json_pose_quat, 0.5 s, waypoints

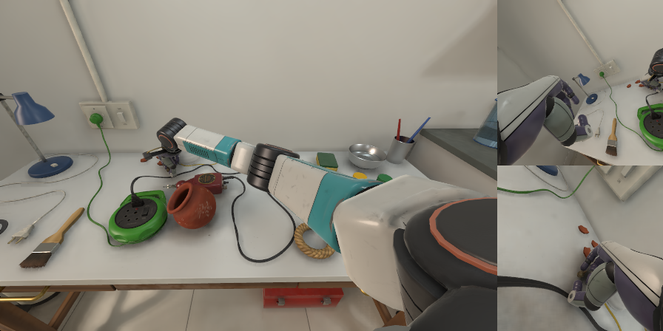R 762 -278 757, 0 0 -100, 100 -9 0, 8, tips 17 28 104, 18 65 105, 7 36 87, -9 32 78, -18 32 70. L 538 51 1083, 41 -12 -91, -89 16 -42, 9, tips 17 -28 104, 18 -68 105, 6 -36 87, -8 -31 78, -18 -32 70. Camera 139 -63 1202, 57 -59 -57, -72 -70 0
{"right": {"position": [0.762, -0.278, 0.757], "rotation": [0.000, 0.737, 0.676, 0.000], "gripper": 0.008, "thumb": [0.017, 0.028, 0.104], "index": [0.018, 0.065, 0.105], "middle": [0.007, 0.036, 0.087], "ring": [-0.009, 0.032, 0.078], "little": [-0.018, 0.032, 0.070]}, "left": {"position": [0.538, 0.051, 1.083], "rotation": [0.120, -0.623, 0.752, -0.181], "gripper": 0.009, "thumb": [0.017, -0.028, 0.104], "index": [0.018, -0.068, 0.105], "middle": [0.006, -0.036, 0.087], "ring": [-0.008, -0.031, 0.078], "little": [-0.018, -0.032, 0.070]}}

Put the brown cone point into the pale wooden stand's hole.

{"right": {"position": [0.762, -0.279, 0.755], "rotation": [0.001, 0.737, 0.676, 0.000], "gripper": 0.000, "thumb": [0.017, 0.034, 0.104], "index": [0.019, 0.056, 0.104], "ring": [-0.009, 0.032, 0.077], "little": [-0.018, 0.032, 0.071]}, "left": {"position": [0.539, 0.051, 1.083], "thumb": [0.018, -0.028, 0.104], "index": [0.018, -0.069, 0.105], "ring": [-0.009, -0.031, 0.077]}}
